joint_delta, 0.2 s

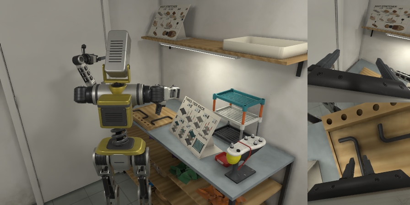R joints 71 25 -83 46 92 -81 -106, 552 -207 74, -14 20 -97, 82 57 0, 26. L joints 63 -2 20 124 31 -109 -18, 491 220 575, 90 -43 -7, -43 -90 -7, 110. Torso joints 481. Base. Camera -1224 -275 914, 92 5 -38, 4 -100 -3

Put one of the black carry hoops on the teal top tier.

R499500500500499502502500 B500500500
